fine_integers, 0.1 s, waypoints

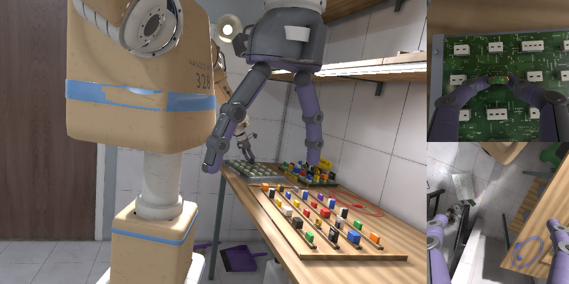R 240 -344 1139, 0 0 -100, 77 64 0, 126, tips 0 -74 146, 0 74 147. L 231 792 843, 43 29 -86, 53 -85 -2, 16, tips 0 17 144, 0 -16 145. Base. Camera 217 -637 1204, -14 97 -19, 98 16 11
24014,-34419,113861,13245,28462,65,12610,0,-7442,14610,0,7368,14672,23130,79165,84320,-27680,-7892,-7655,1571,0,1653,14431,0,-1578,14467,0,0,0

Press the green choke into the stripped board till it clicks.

24036,-34360,113880,13243,28459,38,12610,0,-7436,14613,0,7360,14675,23308,78878,83369,-27689,-8120,-7597,57,0,-1095,12940,0,2464,11928,51,4,-6
